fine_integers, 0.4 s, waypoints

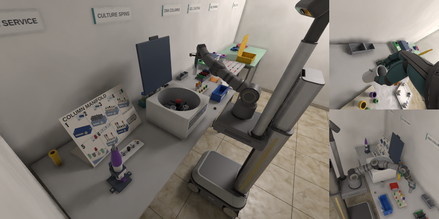R 591 -328 975, 0 0 -100, 45 -89 0, 31, tips 13 17 104, 18 60 105, 3 60 105. Base. Camera 23 1004 1517, 44 -67 -60, -81 -58 5
59053,-32761,97474,30552,7304,66,3090,1313,1665,10431,1786,6027,10537,301,6002,10549,0,0,0

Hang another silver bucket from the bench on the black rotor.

56842,-18346,102784,29695,10303,-3,1590,1405,3349,10036,1726,4951,10304,349,5258,10337,-3,8,1
